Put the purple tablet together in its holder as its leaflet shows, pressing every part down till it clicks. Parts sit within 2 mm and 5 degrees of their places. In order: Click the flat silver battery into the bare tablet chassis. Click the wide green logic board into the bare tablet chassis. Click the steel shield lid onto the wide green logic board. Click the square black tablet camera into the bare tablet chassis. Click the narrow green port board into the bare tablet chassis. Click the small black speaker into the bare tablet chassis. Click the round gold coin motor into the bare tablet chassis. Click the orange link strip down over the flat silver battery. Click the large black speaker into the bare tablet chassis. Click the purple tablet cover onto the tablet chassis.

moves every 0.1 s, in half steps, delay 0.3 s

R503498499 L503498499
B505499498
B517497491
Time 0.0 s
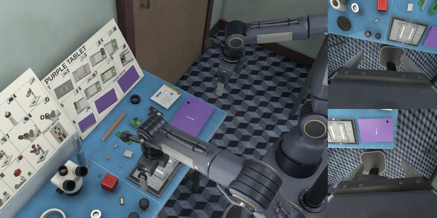C553 R561770486500600500544500590110e637693478 L499776398500600500544500590110e556695349

B532493483
B545490477
B551489475
B550489475
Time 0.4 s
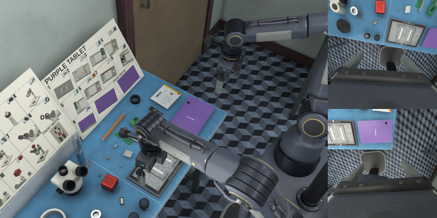C553 R559770491500600500547500588110e634693482 L494775404500600500547500588110e550695355

B542491478
B528494485
B513497493
hold
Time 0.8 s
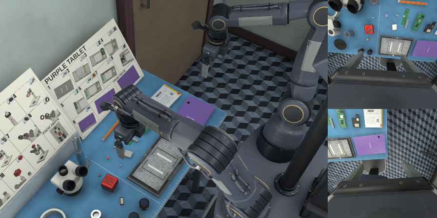C553 R548771510500600500553500585110e624693495 L478776428501600500553500585110e531695374

hold
R498500499 L498500499
hold
hold
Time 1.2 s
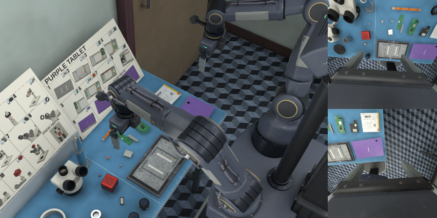C553 R548770512500600500554500584110e623693497 L477775431500600500554500584110e529695377

hold
hold
R511502497 L506504510
R523506497 L510512524500504500500
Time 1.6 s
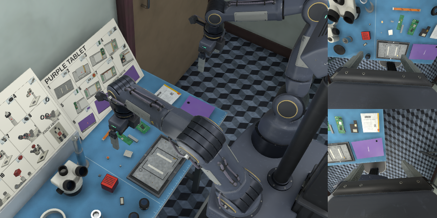C553 R548770513500600500554500584110e622693497 L476776432500600500554500584110e528695377

R541510496 L518520542500516500500
R557516493 L524528559500528500490
R569528491 L531540579500540500500
R574540491 L534548595500548500500
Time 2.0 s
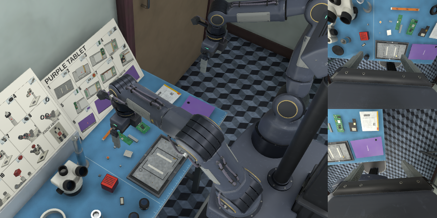C553 R552772512500600500554500584110e626692495 L478778436500600500558500582110e526696380

R558550491 L538550604502552501500
R535554494 L540552605502554501500
R515546497 L540552605502556501500
R505532498 L541554608502556501500
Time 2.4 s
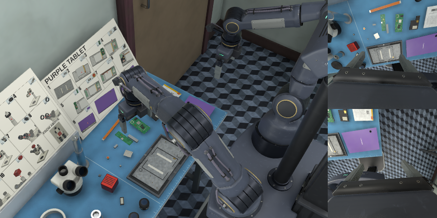C553 R566780510500600500554500584110e636692490 L485788456500600499582500558100e520700393

R501514498 L540552605502554501500
R502504497 L540552605502554501500
L540552605500554500500
R501498498 L539552607500556500500
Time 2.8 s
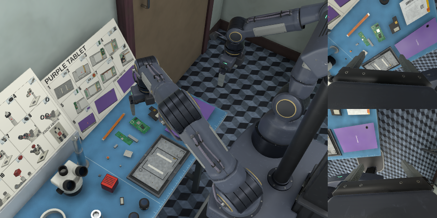C553 R568787510500600500554500584110e634692491 L493800479500600499598500520100e515709411

L539554607502556501500
L538554604503554499500
L536562596503554499500
L529570583502550501500
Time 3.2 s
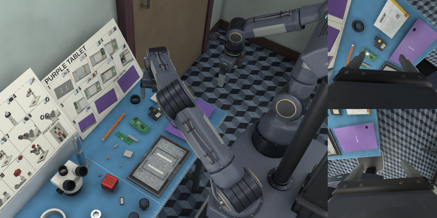C553 R568788510500600500554500584110e634692491 L502812502500600499598500479100e515723431

L519568552502540501500
L508558523502528501500
L500540504502514501500
L498520499502504501500
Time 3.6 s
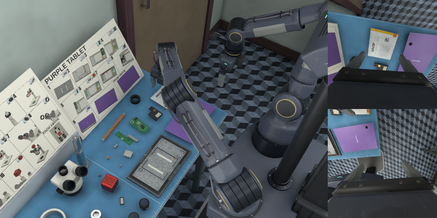C553 R568788510500600500554500584110e634692491 L509826520500600499584499446100e518741446

L499506497
hold
hold
hold
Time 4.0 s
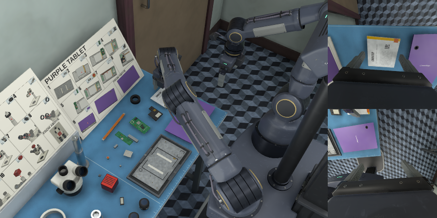C553 R568788510500600500554500584110e634692491 L509832520500600500580500440100e518745448

hold
R502498497
L500496496
R500498496
R500498496
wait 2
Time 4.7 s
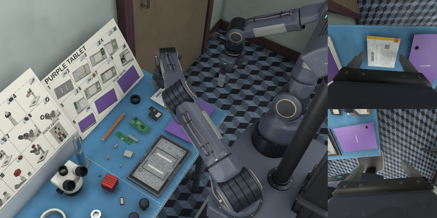C553 R568787510500600500554500584110e634692490 L509832520500600500580500440100e518745448

L501502498
L503506499
L503508499
L501510498
L501510498
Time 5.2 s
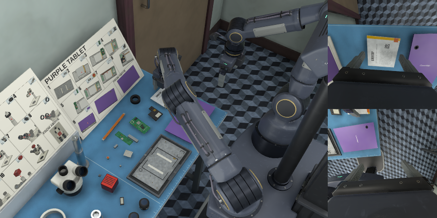C553 R568787510500600500554500584110e634692490 L509832520500600500580500440100e518745448

L499508497
L499504497
hold
L501500498
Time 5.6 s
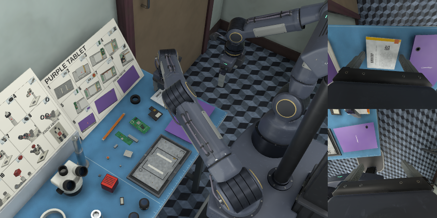C553 R568787510500600500554500584110e634692490 L509835521500600500580500440100e518746448

L501500498501500498487
hold
hold
hold
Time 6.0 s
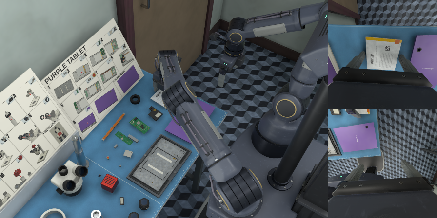C553 R568787510500600500554500584110e634692490 L509835521500600500580500440100e518747449

hold
hold
L502486497500500500494
L501472494
L500456484
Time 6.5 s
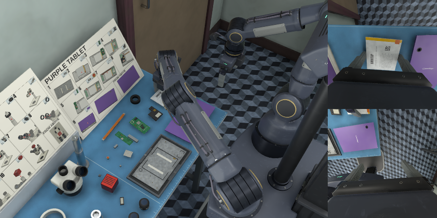C553 R568787510500600500554500584110e634692490 L509835521501600500580500440092e518747448

L499448465500498500500
L495456431
L495472399500498500500
L494488384500496500500e466432417
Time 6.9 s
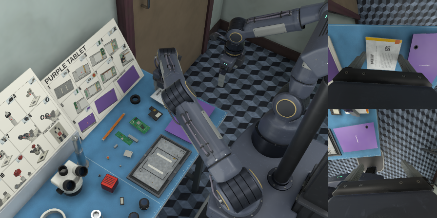C553 R568787510500600500554500584110e634692490 L509829519500600500580500440092e517740445

L495494378
L495498378498498499500
L494498375498498499500
L493500373500498500500
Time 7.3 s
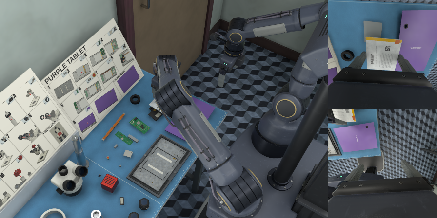C553 R568787510500600500554500584110e634692490 L507824498500600501582501442092e511724427

L494498375500498500500
L494498375498496499500
L494500375
L496504381500498500500
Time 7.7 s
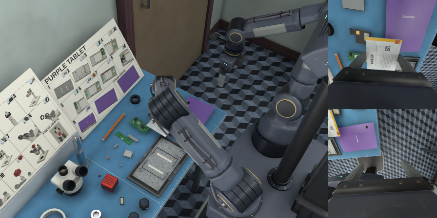C553 R568787510500600500554500584110e634692490 L506824472500600501583501444092e509713409

L497512391500498500500
L498524421498498499500
L499534453
L499530481
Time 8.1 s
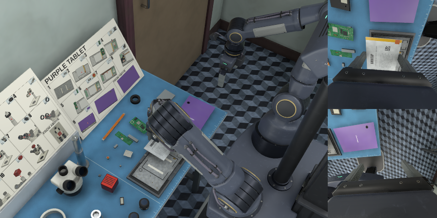C553 R568787510500600500554500584110e634692491 L504825446500600501584501445092e510707393

L501518494
L500506500
hold
hold
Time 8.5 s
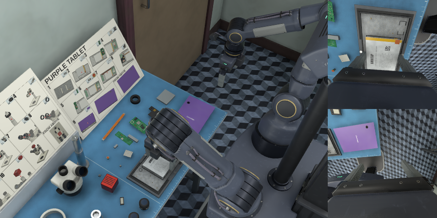C553 R568787510500600500554500584110e634692491 L504831437501600500584499446092e509708393

hold
hold
hold
L504500500
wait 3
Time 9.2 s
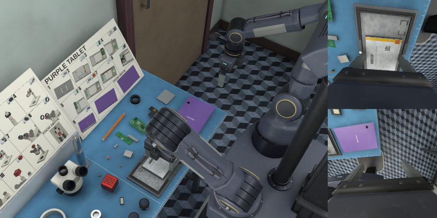C553 R568787510500600500554500584110e634692491 L504832438501600500584500446092e508709394

L499502497
L499506497501498503500
hold
L500502500500500500500
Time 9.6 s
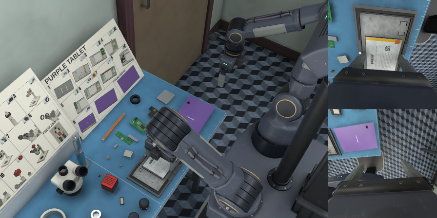C553 R568787510500600500554500584110e634692491 L504832438501600500584499446092e508709394

L500504500
hold
L501504498
L503504499
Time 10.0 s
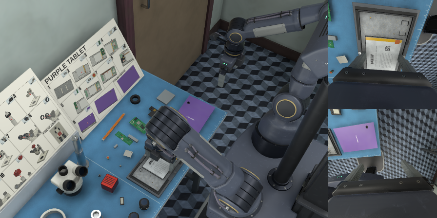C553 R568787510500600500554500584110e634692491 L504834438500600500584500446092e508710395

L503504499
L501504498
L501506498
hold
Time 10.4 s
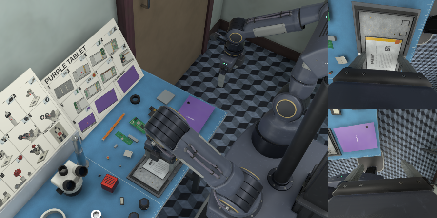C553 R568787510500600500554500584110e634692491 L504834438500600500584500446092e508710395

hold
L501502498
L501500498500500500514
L501498498500500500504
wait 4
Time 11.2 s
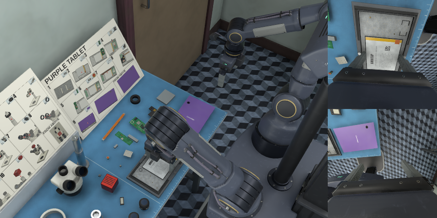C553 R568787510500600500554500584110e634692491 L504834438500600500584500446099e508710395

hold
hold
L503488499
L502476501500496500500
L499464506500484500500
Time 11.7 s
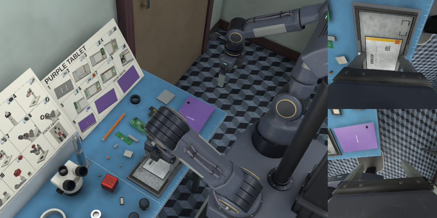C553 R568787510500600500554500584110e634692490 L504834438500600500584500446096e508710395

L493462517500468500460
L482466540500452500460
L473478561500442500460
L469488572500436500500
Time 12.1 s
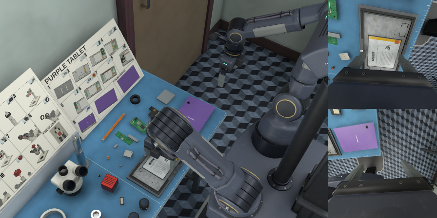C553 R568787510500600500554500584110e634692491 L503828440500600500590500457096e511707393

L467494575500434500500
L467496575500436500460
L466498577501434503464
L468500578501432503500
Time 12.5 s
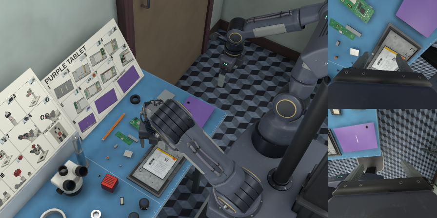C553 R568787510500600500554500584110e634692491 L497825454501600500600499501066e511709402

L468504578502432501500
L469510568500438500500
L474518559500444500500
L483526539502458501500
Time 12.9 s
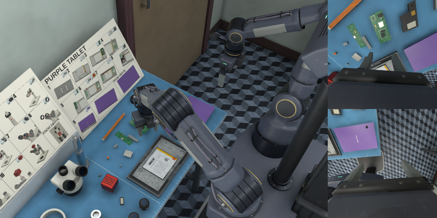C553 R568787510500600500554500584110e634692490 L489825471500600500587500550039e511715416

L492530518502472501500
L498524503502486501500
L500516500
L501508498
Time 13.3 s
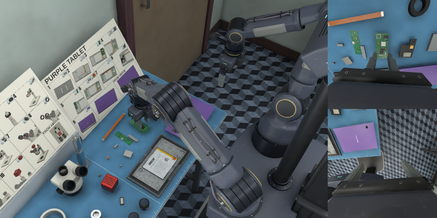C553 R568787510500600500554500584110e634692490 L485830480500600500566500575030e511722425

hold
hold
hold
L499500497
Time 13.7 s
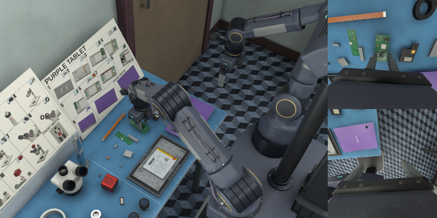C553 R568787510500600500554500584110e635692490 L485833480500600500565500576030e511723426

L498504499
L497508501
L498510499
L499508497
L502504497
L501502498
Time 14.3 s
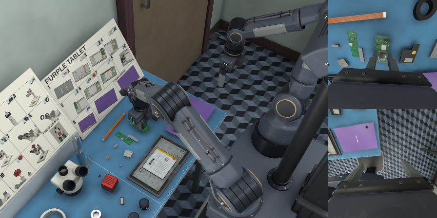C553 R568787510500600500554500584110e634692490 L485834481500600500565500576030e510724427

hold
L501500498500500500488
hold
hold
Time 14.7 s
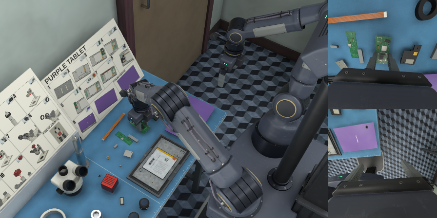C553 R568787510500600500554500584110e634692490 L485835481500600500565500576030e510725427

hold
hold
hold
hold
hold
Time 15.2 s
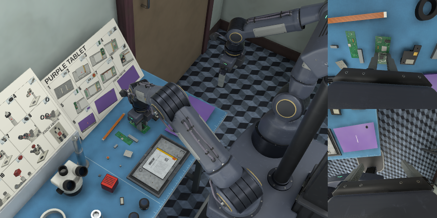C553 R568787510500600500554500584110e634692490 L485835481500600500565500576023e510725427

L501484498
L505470496e501486487
L519454483500496500500
L537450466500492500500
L566460443500490500500
L589480424500490500500
